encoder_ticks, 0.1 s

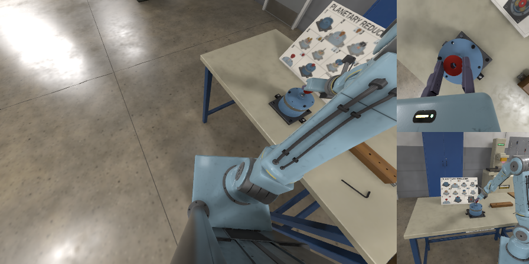R joints 24 12 -25 125 61 36 71, 434 -277 1009, 62 -7 -78, -11 -99 0, 36. Torso joints 462. Camera 2 188 1428, 43 3 -90, 6 -100 0
2316,2182,1758,3475,2741,2459,2859,36,462

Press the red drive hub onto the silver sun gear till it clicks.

2322,2192,1764,3483,2774,2455,2826,0,462
